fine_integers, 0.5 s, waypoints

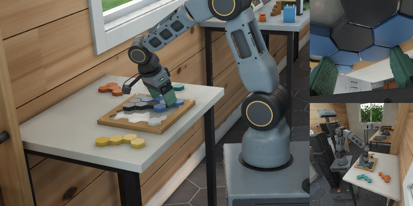R 367 -209 35, -29 -21 -93, 59 -81 0, 78. Camera 221 1364 654, 10 -92 -37, -99 -8 -7
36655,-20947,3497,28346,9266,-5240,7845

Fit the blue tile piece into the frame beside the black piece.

36665,-20961,3184,28386,9272,-5279,9341
